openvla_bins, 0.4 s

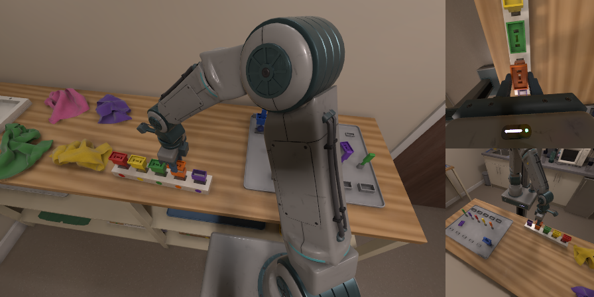R -155 52 700, -6 61 79, 22 -77 60, 33. Base. Camera 1572, 0 -61 -79

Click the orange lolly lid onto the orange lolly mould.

128 129 130 134 128 128 1 128 128 128
